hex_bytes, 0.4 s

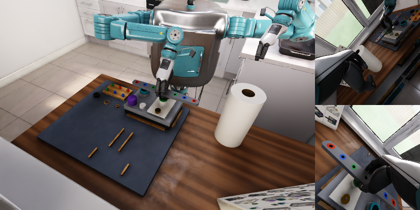R 39 491 611, -1 100 0, -44 -1 -90, 35, tips 15 22 124, 24 72 125, 7 72 125. L 426 370 683, 0 100 0, 62 -1 79, 12, tips 17 -27 106, 18 -66 108, 7 -43 74. Base. Camera 650, 2 68 73, 100 -2 0

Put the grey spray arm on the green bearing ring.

803802873800800800CAB800800800800800800800800800800800800800800800DDD800800800800800800800800800800800800
